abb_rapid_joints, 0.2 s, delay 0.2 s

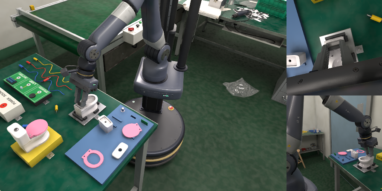R joints 35 25 94 6 39 -15, 472 -269 890, 35 -16 -92, -41 -91 0, 25. Torso joints 385. Base. Camera 1012 57 1513, -71 -8 -69, -17 98 6
MoveAbsJ [35.0,24.7,93.8,6.5,39.1,-14.9], vmax, fine, tool0;
g_MoveTo 25.0;
Set_torso [384.5];
Set_base [0.0,0.0,0.0];

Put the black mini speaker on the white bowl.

MoveAbsJ [35.1,24.7,93.9,6.6,39.1,-15.1], vmax, fine, tool0;
g_MoveTo 37.0;
Set_base [0.0,-0.2,0.0];
